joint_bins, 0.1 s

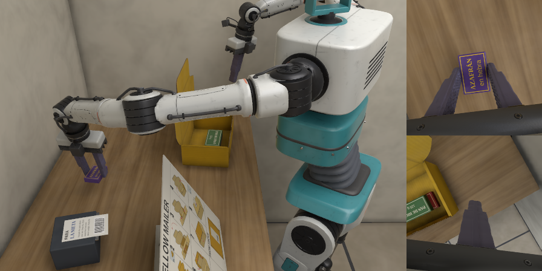R joints 110 56 -115 111 -88 67 -120, 477 -243 187, 18 10 -98, -12 -99 -12, 0. L joints 84 42 -104 48 112 -67 -65, 605 372 78, 10 -22 -97, -91 -41 0, 47. Torso joints 399. Base. Camera -228 943 804, 49 -68 -54, -82 -57 -3

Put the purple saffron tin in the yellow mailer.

128 128 128 128 128 128 128 0 133 134 127 142 125 128 137 89 128 128 128 128
